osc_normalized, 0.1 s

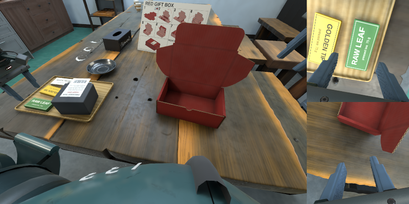R 501 -216 250, 1 27 -96, 83 54 16, 40. L 301 603 83, 2 -1 -100, -100 -9 -2, 65. Base. Head 18 47. Camera 105 25 412, 65 21 -73, 31 -95 0

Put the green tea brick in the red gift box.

[0.000, 0.000, 0.000, 0.000, 0.000, 0.000, 0.27, -0.003, -0.007, -0.082, -0.004, 0.013, 0.000, -0.12, 0.000, 0.000, 0.000, 0.000, 0.000]
